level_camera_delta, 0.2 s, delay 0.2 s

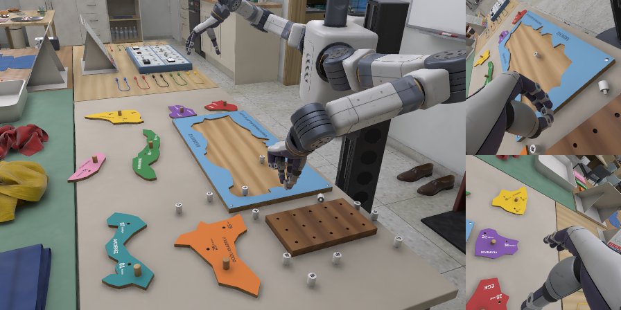R -115 319 1533, 0 100 0, -100 0 -2, 96, tips 15 -12 123, 21 106 124, 4 106 125, -13 107 122, -28 104 102. L 140 471 782, -5 100 3, 23 4 -97, 8, tips 15 -36 124, 24 -57 125, 6 -60 125, -10 -43 56, -22 -42 51. Base. Camera 549, 1 46 89, 100 -1 0

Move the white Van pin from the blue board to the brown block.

R500500500 L515524450500497500492t500490497i499505498m500506498r500500500l501501501 B500500500
